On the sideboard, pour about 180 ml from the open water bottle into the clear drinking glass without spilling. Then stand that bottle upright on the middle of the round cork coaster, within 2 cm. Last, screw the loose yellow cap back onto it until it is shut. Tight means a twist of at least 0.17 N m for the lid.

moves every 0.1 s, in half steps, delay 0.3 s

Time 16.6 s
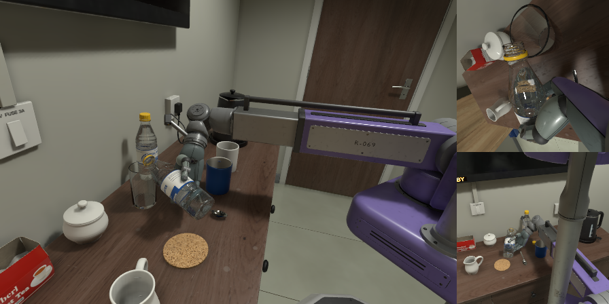C525 R479581370512503401472596500052t515513622i521580623m504581623r487578620l472575608e509553414

R502490499495500494500
R503492500496500495500
R503492500496500495500
R503490500496500495500
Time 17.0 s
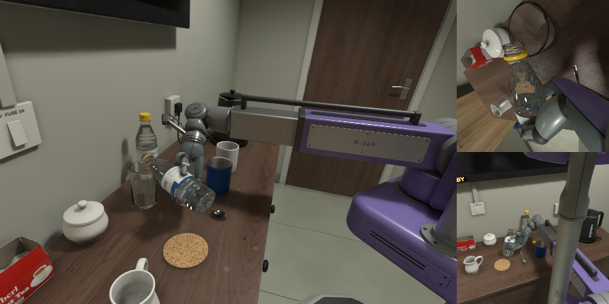C525 R479579370512498401478598495052t515513622i521579623m504581623r487578620l472573608e507553415

R503490500496500495500
R503492500496500495500
hold
R502494499499500498500
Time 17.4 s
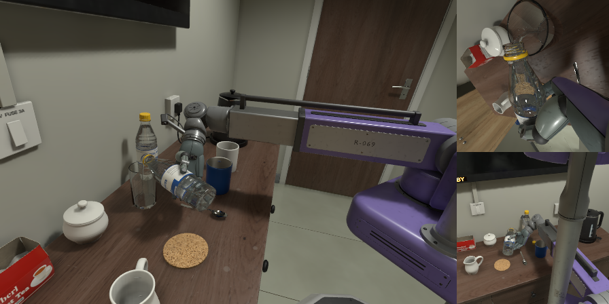C525 R479578370512495401482598492052t515513622i521579623m504581623r487578620l472573608e507553416

hold
R503494500499500498500
R501496502
R501496502
